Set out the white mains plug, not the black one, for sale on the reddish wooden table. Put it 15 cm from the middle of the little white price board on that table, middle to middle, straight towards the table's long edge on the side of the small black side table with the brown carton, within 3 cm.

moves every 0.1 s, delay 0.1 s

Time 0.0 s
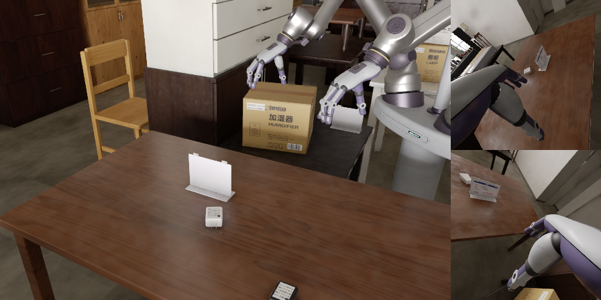C527 R543614599500600500404499471106t516488636i528615637m505616638r482616634 L585605499500600500596500529106t517512636i528385637m505384638r482384634

hold
Lt508496501i500496499m500499500
Lt540471501i501489495m500488499r500496499
Lt563438485i503473485m500473494r498484494
Lt554411463i504465476m500458482r497470485
Lt510406449i504470474m500461477r497470483
Lt483435461m500478485r498478484
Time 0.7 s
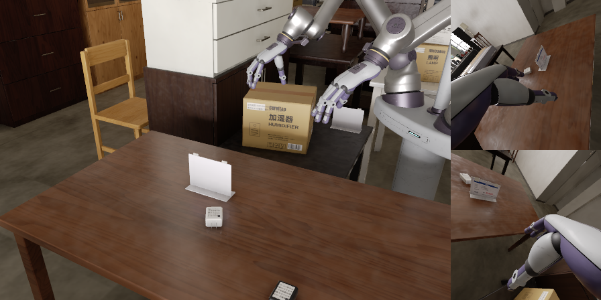C527 R543614599500600500404499471106t516488636i528615637m506616638r482616634 L585605499500600500596500529080t582454622i531359623m506356631r481367627

Lt478467480m500491491r499488490
Lt486488492m500495494r499491491
Lt492495497r499494493
L495502498i500500499
L487504496
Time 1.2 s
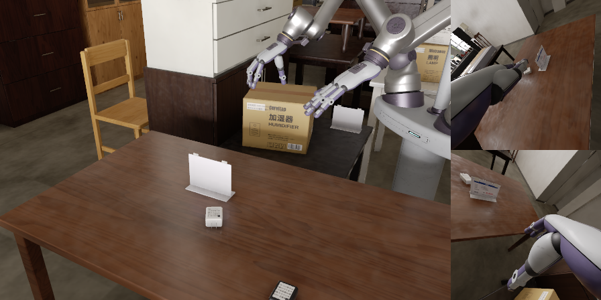C527 R543614599500600500404499471106t516488636i528615637m505616638r482616634 L585605499500600500596500529034t562387582i533342606m505331612r478341608

L478508493499499501500
L471511491499499502500
L465515489499499503500
L461519488498499503500t500499500
L459523487497498504500
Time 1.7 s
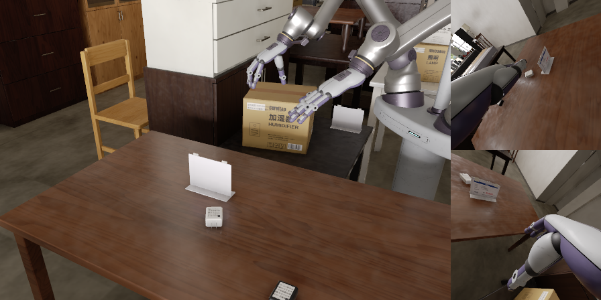C527 R543614599499600500404499471106t516488636i528615637m505616638r482616634 L572609495498600499595502530034t561386582i533341606m505330611r478340606

L459525487497498505500
L459528487497498505500
L461530487497498505500t501501500
L463531488497498505500
L464533489497498505500t500501500
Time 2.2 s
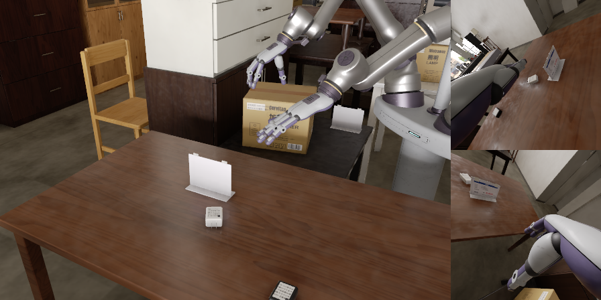C527 R543614599499600500404499471106t516488636i528615637m505616638r482616634 L548626488491599493594511533033t561386582i533341606m505330611r478340606

L466535490497498505500t500499500
L468536490497498505500
L469538490498498504500
L472539491498498504500
L475538492498498504500
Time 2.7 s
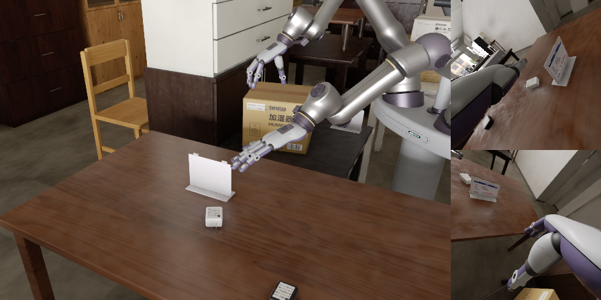C527 R543614599499600500404499471106t516488636i528615637m505616638r482616634 L532643483485598489592518536033t561386581i533341606m506330611r478340606

L479535493498499503500
L483530494
L486526496
L489520497
L492515498
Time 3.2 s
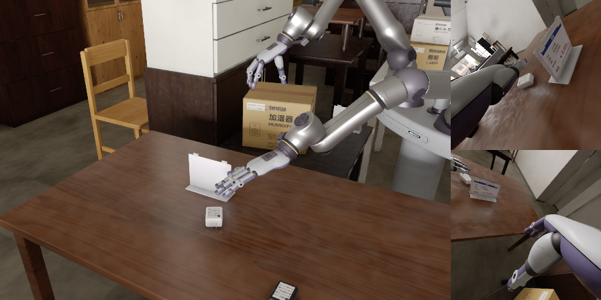C527 R543614599499600500404499471106t516488636i528615637m505616638r482616634 L521662480482597487590522537033t561385581i533341606m505330611r478340606

L495510498
L497504499
hold
hold
L500501500
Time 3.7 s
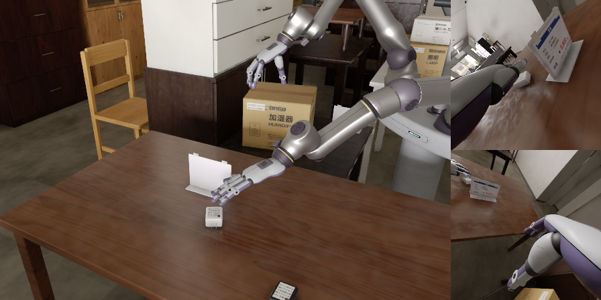C527 R543614599500600500404499471106t516488636i528615637m506616638r482616634 L519666479481597486590522537033t561385581i533341606m506330611r478340606

L500507501
L501513502
L501516502
L500516501500499501500
L500515500
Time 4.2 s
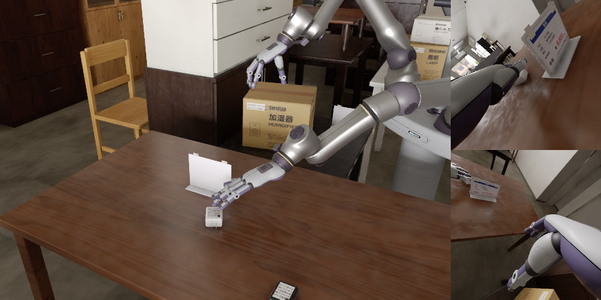C527 R543614599500600500404499471106t516488636i528615637m506616638r482616634 L520671480481597486590523537033t561385581i533341606m506330611r478340606

L500510500500500500500
L500505500
hold
L500500500
hold
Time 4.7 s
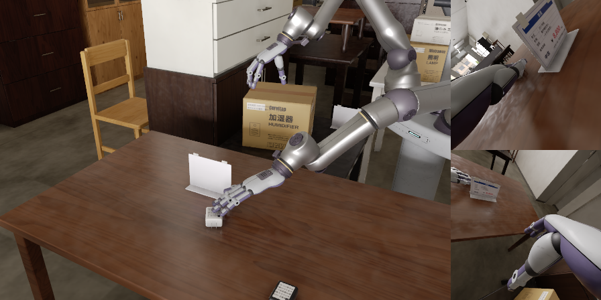C527 R543614599500600500404499471106t516488636i528615637m506616638r482616634 L520675480481597486590523537033t561385581i533341606m505330610r478340606

hold
L500502500
L500504500
L501504500i500502502
L502503500m500501502
L508501500501500497500i500501501
L516500501502500495500i500501500
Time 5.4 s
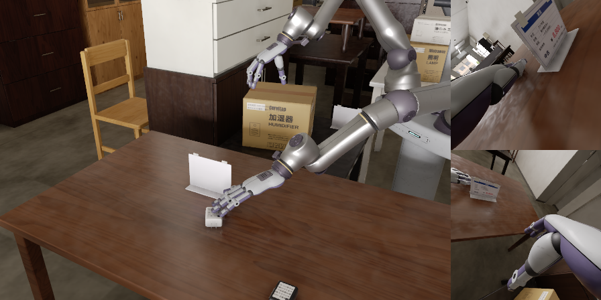C527 R543614599500600500404499471106t516488636i528615637m506616638r482616634 L520676480481597486590523537034t561385581i534341605m505329609r478340606

L525499503503500494500i500501501m500501501
L531499505503499493500
L534499510503499493500
L533500515504500493500
L532500518504500493500i500502503m500504505
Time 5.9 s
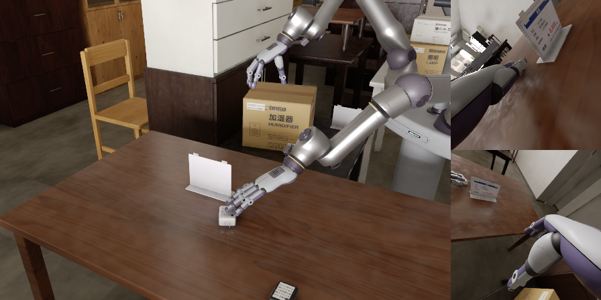C527 R543614599500600500404499471106t516488636i528615637m506616638r482616634 L534674483489599489591514539036t561385581i534340603m505327607r478340606

L530501521503501493500i500503504r500499499
L527502524502501493500m500506507
L524503527503501494500m500507508r500500501
L522504529503501494500i499504505m500508509
L520504529502501494500m500507508
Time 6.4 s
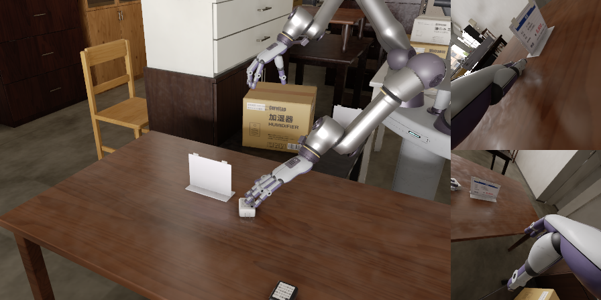C527 R543614599500600500404499471106t516488636i528615637m506616638r482616634 L547672495495600492592508538036t561385581i534340604m505327606r478339605

L518505532502502494500i499504505m500509511
L515505533m500510511
L512506534502502494500i499504505m500510512
L510506535m500508509
L507506534502502495500m500508510
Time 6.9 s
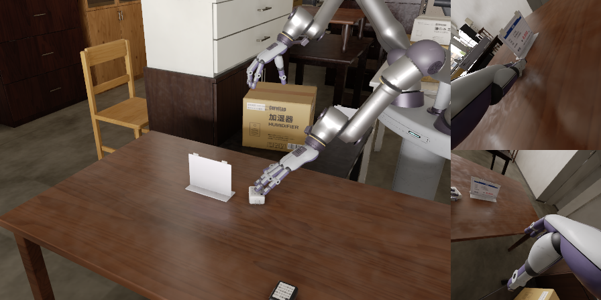C527 R543614599500600500404499471106t516488636i528615637m505616638r482616634 L554671509497600493593505537034t561385581i533341605m506328608r478339606

L504506535i500503503
L500507534502502496500m500509511
L498507535501503496500m500510511
L495507534501503496500m500509510
L491507532501502497500m500510511
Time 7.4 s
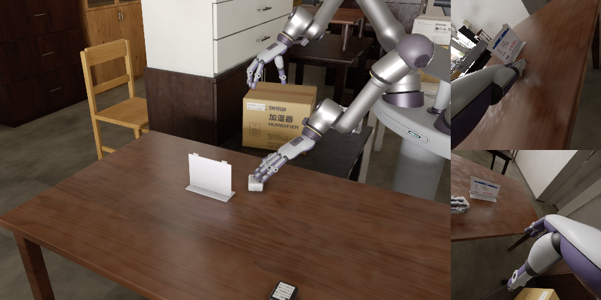C527 R543614599500600500404499471106t516488636i528615637m505616638r482616634 L553671528496600493593506536033t561385581i533342606m505329610r478339606

L488507531501502497500i500502502
L485507529501503498500
L482507528501503498500i500502502
L481507526500502498500
L481507523500502499500i500502502m500509509
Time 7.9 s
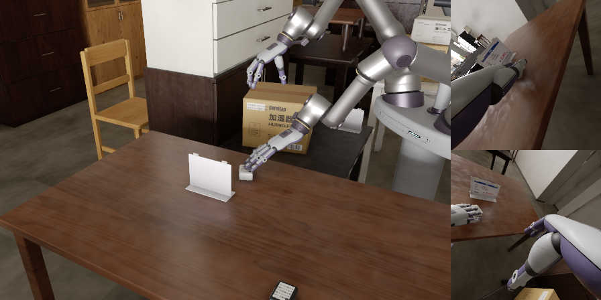C527 R543614599500600500404499471106t516488636i528615637m506616638r482616634 L544671543493599492594509534032t561385581i533344608m505330611r478339606

L482506519
L486505513501502498500i500501501m500508508
L490506510
L495506506501502498500i500499500
Li500499499
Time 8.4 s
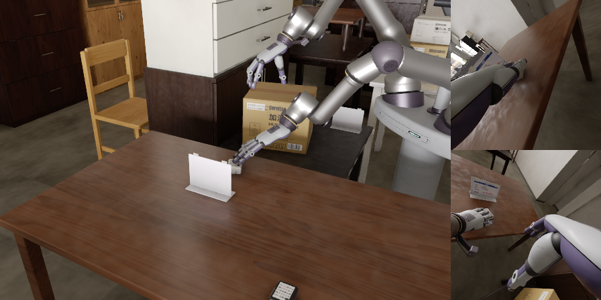C527 R543614599499600500404499471106t516488636i528615637m505616638r482616634 L536671550491599491594512533030t561385581i533345609m505332613r478339606

L502505501501501497500i500498498
Li500498497m500506507
Lm500506506
L502502501m500505505
L501498501m500505505
L501494501
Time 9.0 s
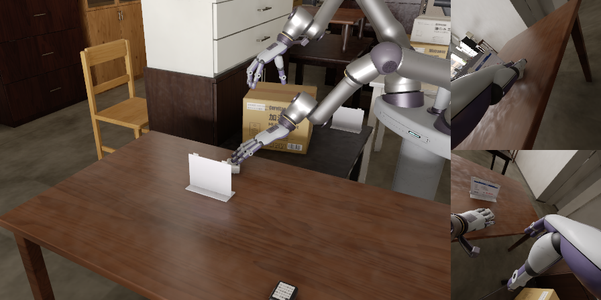C527 R543614599500600500404499471106t516488636i528615637m505616638r482616634 L536671551491599491594512532032t561385581i533342605m505332613r478339606

L501489500m500503504
L501479500m500501501
L501469500m500496496
L503462500m500495494
L507461499
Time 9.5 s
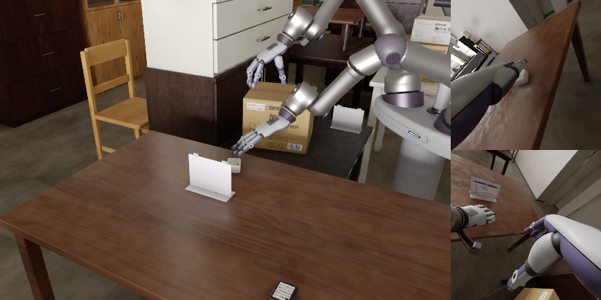C527 R543614599500600500404499471106t516488636i528615637m506616638r482616634 L536662551492599492594510532031t561385581i533342605m506334616r478339606

L511461500m500498497
L514467499
L517474500
L518480499
L517486499
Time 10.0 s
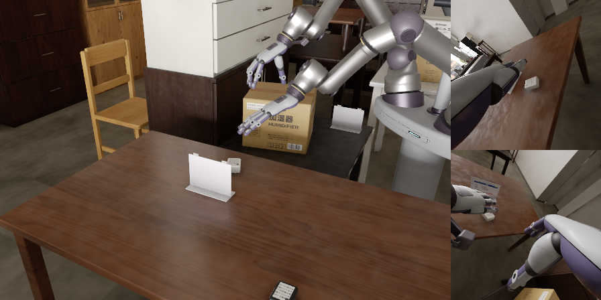C527 R543614599500600500404499471106t516488636i528615637m506616638r482616634 L543644550492599492594510532033t561385581i533342605m506330611r478339606

L514491500
L508496500
hold
L500500500
hold
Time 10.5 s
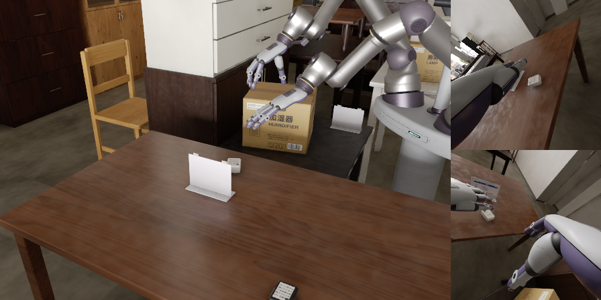C527 R543614599500600500404499471106t516488636i528615637m505616638r482616634 L549639550493599492594510532033t561385581i533342605m506330611r478339606

hold
hold
hold
hold
hold
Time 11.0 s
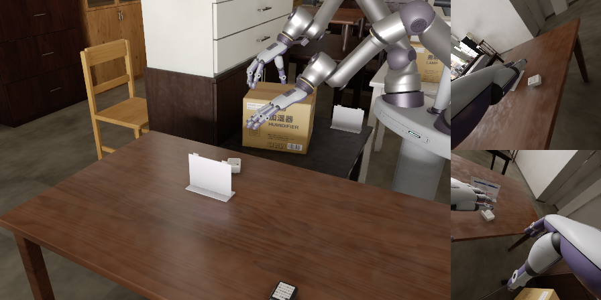C527 R543614599500600500404499471106t516488636i528615637m506616638r482616634 L549639550493599492594510532033t561385581i533342605m506330611r478339606

hold
hold
hold
hold
hold
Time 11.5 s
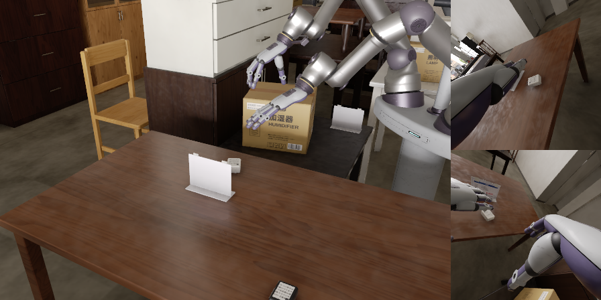C527 R543614599500600500404499471106t516488636i528615637m505616638r482616634 L549639550493599492594510532033t561385581i533342605m506330611r478339606

done
